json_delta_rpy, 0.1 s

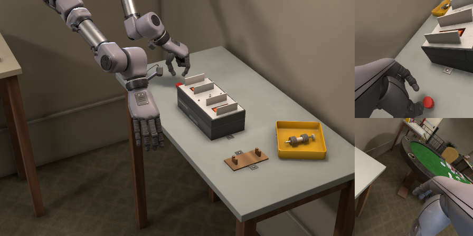R 621 44 167, 0 0 -100, 100 0 0, 96, tips 15 -12 123, 26 105 124, 5 106 125, -16 106 122, -40 102 103. L 135 313 67, 0 1 -100, -37 -93 -1, 11, tips 16 -27 123, 22 -63 124, 5 -44 73, -11 -40 65, -27 -38 59. Base. Camera 1942 -349 1124, -79 28 -55, 35 94 -2

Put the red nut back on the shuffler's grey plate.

{"left": {"grip": 0.22, "little": {"little_x": -0.1, "little_y": 0.1, "little_z": 1.0}}}
